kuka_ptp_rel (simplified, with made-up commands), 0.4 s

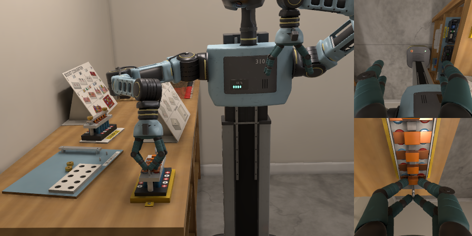R joints 77 66 -74 101 -104 81 125, 539 -328 961, 29 0 -96, 0 100 0, 15, tips 19 -15 131, 19 16 131, -19 8 128, -19 -8 128. L joints 136 40 -92 115 -45 99 -11, 308 101 1187, 0 0 -100, 0 -100 0, 112, tips 19 66 131, 19 -66 131, -19 -66 131, -19 66 131. Torso joints 686. Base. Camera 1532 -133 1390, -96 -10 -28, -9 99 -5

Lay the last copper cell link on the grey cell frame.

R: PTP_REL {A1 -0.12, A2 -0.01, A3 -0.01, A4 0.03, A5 -0.07, A6 -0.09, A7 0.05}
R: GRIP(15.7)
R: SET_thumb({thumb_x 0.0, thumb_y -6.5, thumb_z 2.0})
R: SET_index({index_x 0.0, index_y 11.3, index_z 3.2})
R: SET_middle({middle_x 0.0, middle_y 0.9, middle_z 0.0})
R: SET_ring({ring_x 0.0, ring_y -0.9, ring_z 0.0})
